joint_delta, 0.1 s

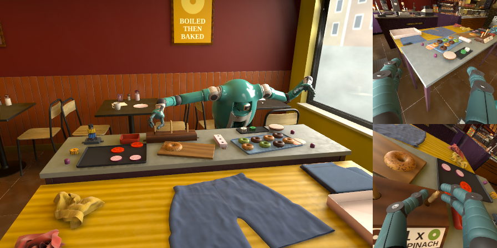R joints 4 81 39 71 -93 39 -132, 533 -770 959, 85 -26 -45, -3 -89 45, 24, tips 0 -21 146, 12 20 146, -12 20 146. L joints -11 60 82 118 -50 75 -120, 341 435 1089, 72 -61 -32, -64 -77 1, 126, tips 0 75 145, 12 -74 147, -12 -74 147. Torso joints 370. Base. Camera 2092 -844 1514, -93 17 -33, 18 98 0

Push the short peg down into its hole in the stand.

R504505501493510511500501t500500500i500500500m500501500
